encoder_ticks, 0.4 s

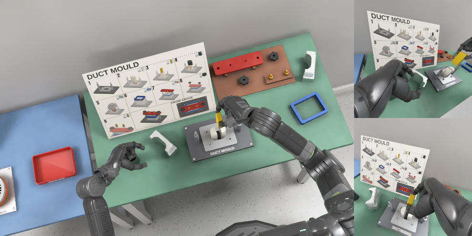R joints 31 20 -19 119 24 -92 58, 499 -122 191, 15 47 -87, 96 -28 2, 16, tips 15 25 124, 15 66 125, 7 45 63, -10 42 56, -22 42 51. L joints 39 35 -25 81 89 -68 9, 530 164 143, -26 -70 -67, -94 34 0, 27, tips 15 -17 125, 15 -76 126, 7 -43 74, -10 -40 66, -22 -39 60. Torso joints 365. Base. Camera 45 136 1641, 34 -9 -94, -49 -87 -10
2405,2274,1828,3398,2324,1000,2710,16,15,25,124,15,66,125,7,45,63,-10,42,56,-22,42,51,2489,2452,1766,2970,3058,1279,2148,27,15,-17,125,15,-76,126,7,-43,74,-10,-40,66,-22,-39,60,365,0,0,2048

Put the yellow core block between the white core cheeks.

2378,2262,1804,3391,2289,1026,2720,0,16,42,120,17,50,120,7,44,64,-10,42,56,-21,41,52,2488,2452,1766,2970,3058,1279,2148,27,15,-17,125,15,-76,126,7,-43,74,-10,-40,66,-21,-39,60,365,0,0,2048
